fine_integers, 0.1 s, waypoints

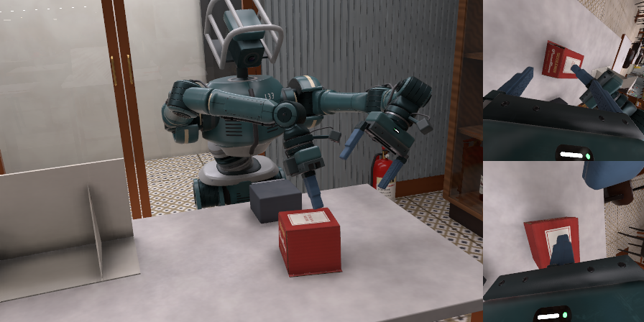R 652 -2 135, 43 13 -89, 90 -2 43, 0. L 652 113 199, 17 -66 -73, -10 -75 65, 110. Base. Camera 1556 -385 571, -92 22 -32, 25 97 -6
65163,-197,13459,20140,20233,5989,0,65175,11328,19867,24047,-412,2531,11000,0,0,0

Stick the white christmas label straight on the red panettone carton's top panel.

65364,704,12259,20096,20201,5919,0,65213,11314,19882,24066,-360,2553,11000,19,1,0
